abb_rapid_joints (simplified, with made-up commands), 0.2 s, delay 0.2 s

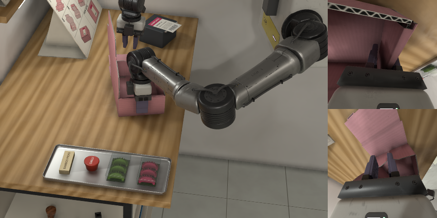R joints 95 26 -102 89 94 -80 -13, 568 -99 114, 1 0 -100, -97 25 -1, 25. L joints 71 35 -81 94 72 -95 63, 545 177 32, -1 10 -99, -9 99 11, 24. Torso joints 274. Base. Camera 664 1615 1123, -11 -79 -60, -99 10 5
T_ROB_R: MoveAbsJ [95.4,25.8,-102.1,89.2,94.4,-79.9,-12.9], v10, fine, tool0;
T_ROB_R: g_MoveTo 25.5;
T_ROB_L: MoveAbsJ [71.5,34.5,-80.6,94.2,72.2,-95.3,63.3], v10, fine, tool0;
T_ROB_L: g_MoveTo 24.2;
Set_torso [274.3];
Set_base [0.0,0.0,0.0];

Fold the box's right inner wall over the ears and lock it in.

T_ROB_R: MoveAbsJ [96.0,30.3,-102.7,90.4,94.5,-80.0,3.0], v100, fine, tool0;
T_ROB_L: MoveAbsJ [70.2,36.4,-79.1,95.1,74.1,-90.6,62.0], v40, fine, tool0;
T_ROB_L: g_MoveTo 27.2;
